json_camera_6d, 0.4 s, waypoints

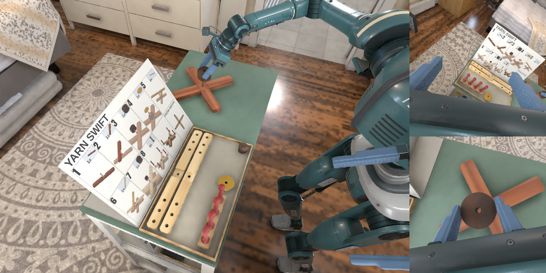R -1 -258 1015, -56 56 60, -17 -79 59, 54. L 187 90 331, -87 18 46, 4 -91 42, 110. Base. Camera 777, 2 -60 -80
{"right": {"position": [-0.001, -0.258, 1.015], "rotation": [-0.811, -0.227, -0.540, -0.167, -0.793, 0.586], "gripper": 0.054}, "left": {"position": [0.187, 0.090, 0.331], "rotation": [-0.492, -0.385, -0.781, 0.040, -0.906, 0.421], "gripper": 0.110}, "base": [0.000, 0.000, 0.000]}

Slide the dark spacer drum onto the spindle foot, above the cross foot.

{"right": {"position": [-0.006, -0.271, 1.029], "rotation": [-0.810, -0.235, -0.537, -0.153, -0.799, 0.582], "gripper": 0.044}, "left": {"position": [0.187, 0.090, 0.331], "rotation": [-0.493, -0.384, -0.781, 0.039, -0.906, 0.421], "gripper": 0.110}, "base": [0.000, 0.000, 0.000]}
